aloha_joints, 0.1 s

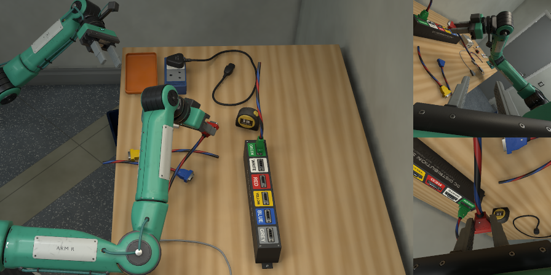R joints 80 40 -56 93 -130 96 19, 744 -292 184, 60 -14 -79, -23 91 -34, 27. L joints 59 14 -21 78 -69 87 -12, 655 38 238, -21 -97 -13, -79 9 61, 44. Torso joints 516. Camera 27 -1163 1429, 42 51 -75, 79 -62 2
[1.038, 0.245, -0.363, 1.357, -1.196, 1.525, -0.210, 0.40, 1.395, 0.707, -0.979, 1.631, -2.277, 1.675, 0.331, 0.25, 0.516]

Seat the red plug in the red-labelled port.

[1.079, 0.219, -0.378, 1.241, -1.162, 1.586, -0.233, 0.40, 1.415, 0.664, -1.009, 1.654, -2.284, 1.644, 0.241, 0.00, 0.516]
